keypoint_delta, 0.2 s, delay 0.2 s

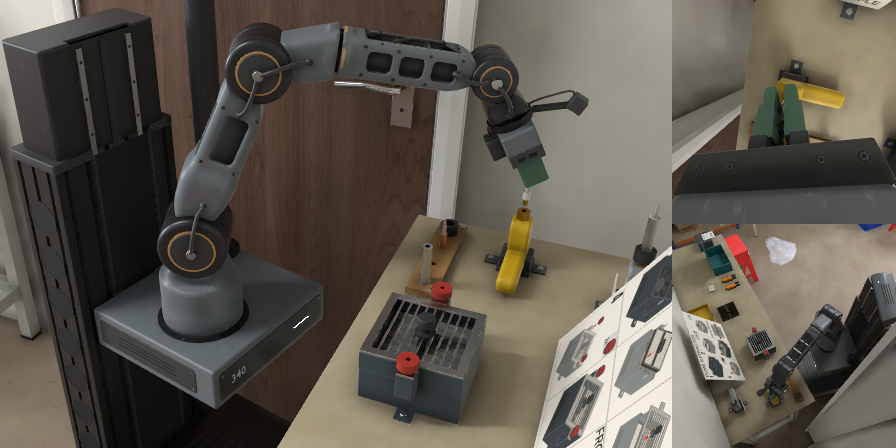R 323 565 1094, 47 88 1, 2 0 -100, 6. Base. Camera 740, 1 52 86, 100 -2 0

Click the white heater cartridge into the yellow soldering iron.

R500515500500499495500499506
